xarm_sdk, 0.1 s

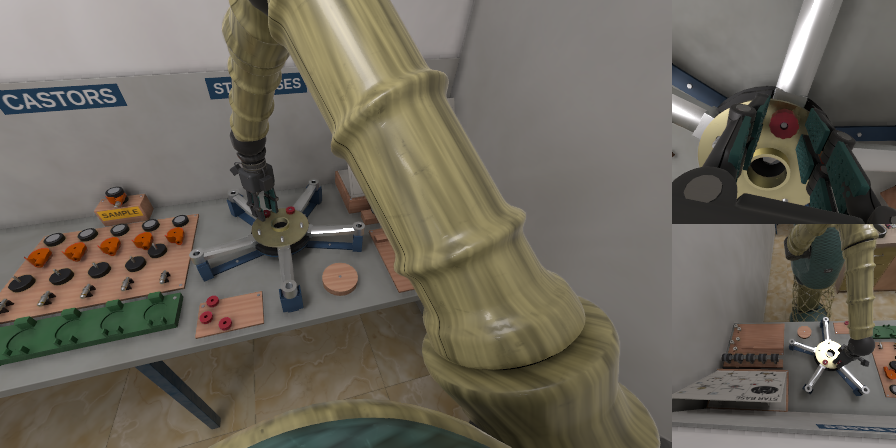R 819 -99 101, 0 -1 -100, 45 -89 1, 40. Base. Head -24 42. Camera 127 -34 624, 68 -30 -66, -40 -91 0
arm.set_servo_cartesian([819.1, -98.9, 100.6, 179.7, 0.2, 26.7])
arm.set_gripper_position(304)
base.move(0.0, 0.0, 0.0)
head.move(-23.9, 41.5)

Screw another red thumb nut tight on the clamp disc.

arm.set_servo_cartesian([819.3, -99.0, 102.4, 180.1, 0.4, 49.2])
base.move(-0.1, 0.0, 0.0)
head.move(-23.8, 41.5)
